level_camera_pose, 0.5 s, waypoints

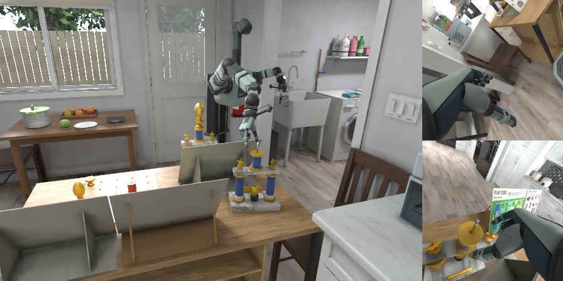R 182 421 1125, 27 93 -25, -67 -1 -74, 44, tips 12 0 105, 12 78 106, 5 36 62, -8 34 55. L 559 459 2092, 1 100 0, -15 0 99, 81, tips 13 10 103, 18 -89 104, 3 -90 105, -11 -90 102. Base. Camera 1507, 0 34 94, 100 -1 0
R546605531527593475433499426044t500500500i500500500m500500500r500500500 L640615773501600500485500599081t500500500i500500500m500500500r500500500 B500500500

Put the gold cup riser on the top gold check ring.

R540608538526593475433499426042t500502500i500497500
